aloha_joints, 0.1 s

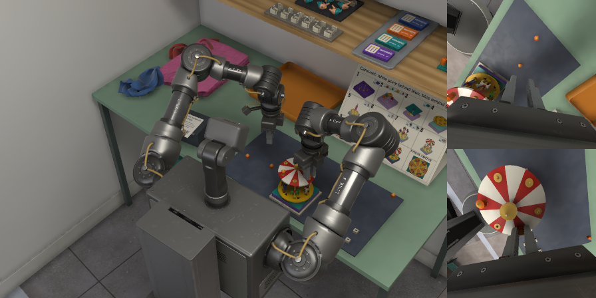R joints 121 4 -113 104 -63 26 -65, 472 -38 158, -1 0 -100, 97 -26 -1, 13. L joints 119 19 -117 97 -70 25 99, 543 166 158, 0 0 -100, 92 39 0, 22. Torso joints 626. Base. Camera -653 -635 1566, 53 46 -71, 61 -79 -5
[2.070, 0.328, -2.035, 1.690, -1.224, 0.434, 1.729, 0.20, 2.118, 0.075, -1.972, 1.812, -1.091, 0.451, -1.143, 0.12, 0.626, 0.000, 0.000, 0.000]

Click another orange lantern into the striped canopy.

[2.070, 0.328, -2.034, 1.691, -1.224, 0.434, 1.730, 0.20, 2.123, 0.076, -1.968, 1.811, -1.094, 0.456, -1.143, 0.00, 0.626, 0.000, 0.000, 0.000]
